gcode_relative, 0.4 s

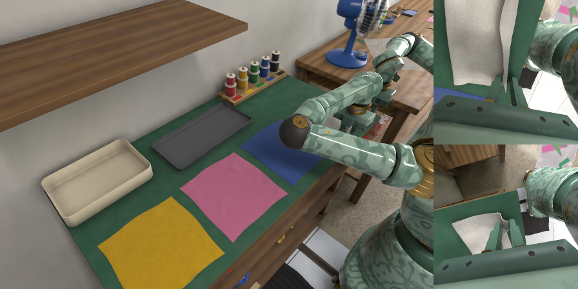R 413 -83 821, -3 -1 -100, -100 0 3, 18. L 404 91 819, -2 0 -100, -100 1 2, 21. Base. Camera 180 906 1480, 53 -49 -69, -68 -73 0

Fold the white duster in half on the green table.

T1 G91 G1 X1.8 Y0.1 Z0.1 A0.0 B0.0 C0.0 S9.7
T2 G91 G1 X2.0 Y0.0 Z0.3 A0.0 B-0.4 C0.0 S12.5
